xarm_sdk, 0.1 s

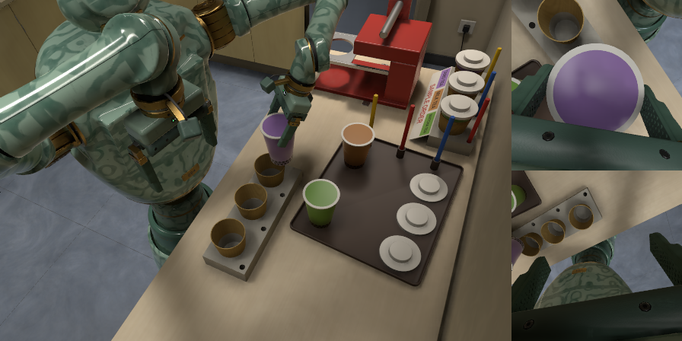R 392 -126 470, 0 0 -100, 0 -100 0, 110. L 310 184 244, -25 -35 -90, -82 57 0, 91. Base. Camera 794 -328 936, -49 42 -77, 74 66 -11
right.set_servo_cartesian([391.6, -126.5, 469.8, 180.0, 0.3, 0.0])
right.set_gripper_position(850)
left.set_servo_cartesian([309.8, 183.8, 244.1, 179.7, -25.4, -124.3])
left.set_gripper_position(702)
base.move(0.0, 0.0, 0.0)

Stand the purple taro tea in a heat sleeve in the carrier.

right.set_servo_cartesian([391.3, -126.6, 469.6, 180.0, 0.3, 0.0])
left.set_servo_cartesian([286.3, 169.2, 240.9, 179.6, -25.8, -124.3])
left.set_gripper_position(655)
